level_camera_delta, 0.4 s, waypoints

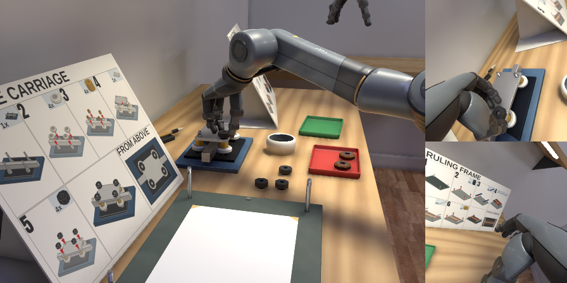R 411 101 1367, 0 100 0, -74 0 68, 96, tips 17 -13 122, 29 106 123, 6 107 125, -18 107 121. L 28 312 960, 0 100 -1, 61 -1 -79, 30, tips 17 -24 123, 26 -70 125, 6 -71 125, -13 -40 65. Camera 395, 0 34 94, 100 0 0

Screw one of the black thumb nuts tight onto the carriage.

R500500499500500500500 L500501499500500500495t500497500i500504500m500504500r500500501
